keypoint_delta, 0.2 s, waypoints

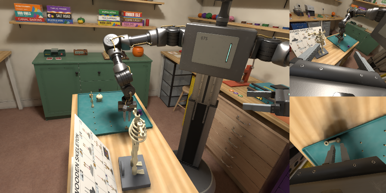R -65 638 921, 0 100 1, -99 0 -17, 17. L 384 259 538, -80 28 54, 56 0 83, 110. Base. Camera 726, 3 45 89, 100 -8 0

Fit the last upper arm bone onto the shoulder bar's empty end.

R500519502499500499499500499 L500500500501500500501500500 B500500500
